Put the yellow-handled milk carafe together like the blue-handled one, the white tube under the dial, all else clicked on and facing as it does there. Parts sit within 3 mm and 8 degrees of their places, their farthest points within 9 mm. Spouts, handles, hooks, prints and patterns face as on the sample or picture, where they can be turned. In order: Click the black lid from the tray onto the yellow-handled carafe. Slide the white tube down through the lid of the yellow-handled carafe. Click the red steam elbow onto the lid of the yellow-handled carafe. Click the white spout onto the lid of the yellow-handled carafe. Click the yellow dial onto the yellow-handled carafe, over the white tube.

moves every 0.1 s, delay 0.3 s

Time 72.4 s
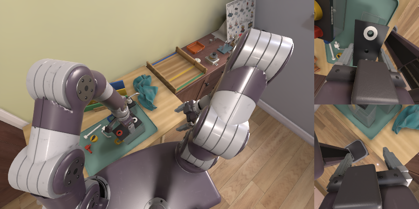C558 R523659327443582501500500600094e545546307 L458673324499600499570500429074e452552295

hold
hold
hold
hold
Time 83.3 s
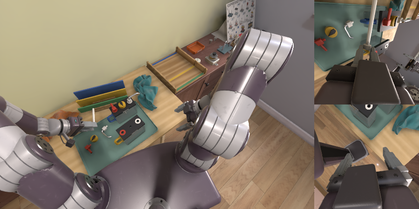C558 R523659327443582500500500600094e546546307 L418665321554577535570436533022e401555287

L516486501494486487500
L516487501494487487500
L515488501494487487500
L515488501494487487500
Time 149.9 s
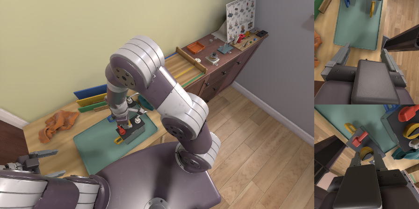C558 R458668327499600501486499599040e488550307 L394659277550578537559500419094e397553252

hold
hold
hold
R501504500
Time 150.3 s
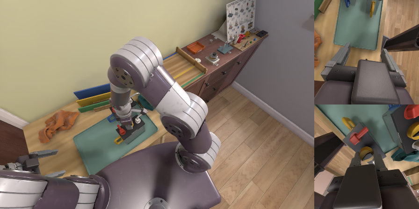C558 R460671327499600501482499598040e487552309 L394659277550578537559500419094e397553252

R502510500
R502513500
R502512500500500501500
R502507500
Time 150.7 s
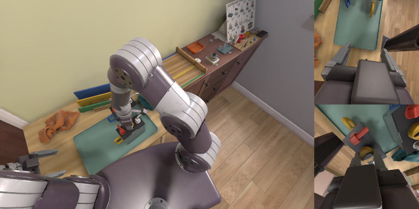C558 R460673327499600501482499598040e487552309 L394659277550578537559500419094e397553252

R502503499500500501514
hold
hold
hold
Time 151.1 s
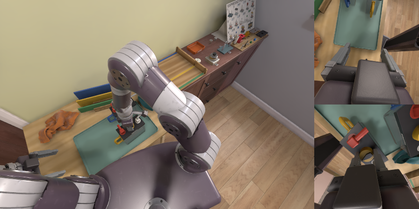C558 R460677327498600501482499598040e485555311 L394659277550578537559500419094e397553252

R501498500
R501492500
R501485500
R501482499
R501483499
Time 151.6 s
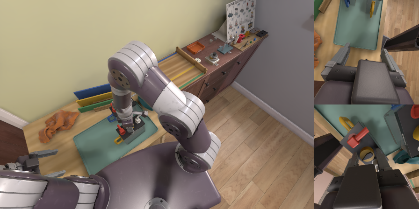C558 R460677327498600501482499598054e485555311 L394659277550578537559500419094e397553252

R501489499
hold
hold
R501500500500500500460
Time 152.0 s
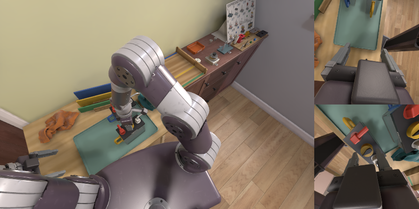C558 R460670327498600501482499598054e488551309 L394659277550578537559500419094e397553252

R501500500500500500460
R501499499500500500460
R502499499500500500475
hold
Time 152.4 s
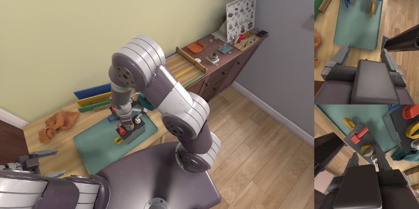C558 R460670327498600501482499598040e489550308 L394659277550578537559500419094e397553252

hold
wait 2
R501506500
R501513500
R501517500
